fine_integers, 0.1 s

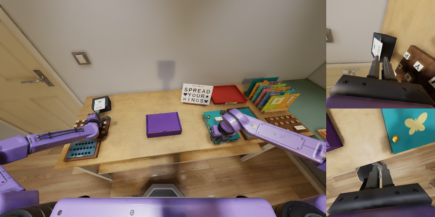R 387 -284 933, 9 0 -100, 0 -100 0, 13. L 595 460 892, 89 30 -34, -32 -11 -94, 13. Base. Head 0 50. Camera 127 0 1502, 64 0 -77, 0 -100 0
38747,-28351,93271,-31375,-6,-1397,1291,59474,45976,89212,-16338,11729,-8247,1290,0,0,0,-2,8738

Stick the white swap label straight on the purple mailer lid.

38746,-28357,93266,-31374,-5,-1397,1291,60169,46222,88997,-16338,11727,-8248,1290,-11,0,2,-16,8737
